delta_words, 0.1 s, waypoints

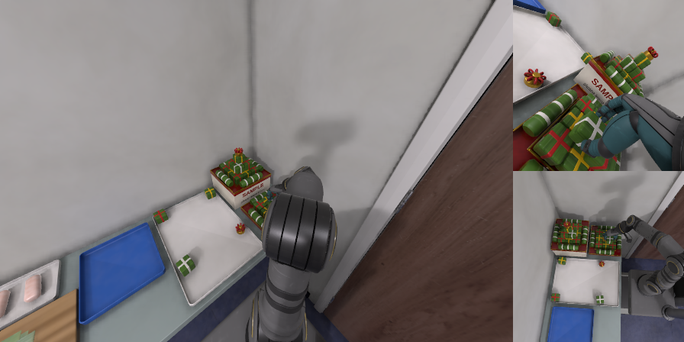R 76 522 485, 0 100 0, -63 0 78, 37, tips 13 15 104, 18 64 105, 3 65 105. Base. Camera 620, 0 59 80, 100 0 0

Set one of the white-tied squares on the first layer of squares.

R right 2 down 17 away 1 ccw 1 close 15t501516497i500490498m500494499 B501500500
